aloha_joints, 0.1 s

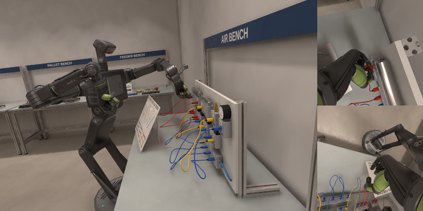R joints 90 88 -67 116 112 -96 -152, 374 -364 321, 67 28 -68, -73 12 -67, 15, tips 17 26 107, 17 68 108, 6 44 74, -10 40 66, -21 39 60. L joints 104 17 -106 76 -98 86 13, 619 103 264, 66 -22 -72, 36 -74 56, 1, tips 16 -36 105, 18 -58 110, 6 -45 63, -11 -43 56, -22 -42 51. Torso joints 460. Base. Camera 968 -1085 554, -43 87 -25, 90 42 -11
[1.818, 0.296, -1.842, 1.333, -1.715, 1.508, 0.222, 0.01, 0.016, -0.036, 0.105, 0.018, -0.058, 0.110, 0.006, -0.045, 0.063, -0.011, -0.043, 0.056, -0.022, -0.042, 0.051, 1.563, 1.528, -1.167, 2.031, 1.955, -1.683, -2.652, 0.15, 0.017, 0.026, 0.107, 0.017, 0.068, 0.108, 0.006, 0.044, 0.074, -0.010, 0.040, 0.066, -0.021, 0.039, 0.060, 0.460, 0.000, 0.000, 0.000]

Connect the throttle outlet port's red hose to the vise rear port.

[1.819, 0.297, -1.843, 1.309, -1.722, 1.503, 0.206, 0.00, 0.021, -0.056, 0.092, 0.024, -0.034, 0.092, 0.006, -0.044, 0.063, -0.011, -0.043, 0.056, -0.022, -0.042, 0.051, 1.563, 1.524, -1.167, 2.030, 1.954, -1.683, -2.650, 0.15, 0.017, 0.026, 0.107, 0.017, 0.068, 0.108, 0.006, 0.044, 0.075, -0.010, 0.040, 0.066, -0.021, 0.039, 0.060, 0.460, 0.000, 0.000, 0.000]
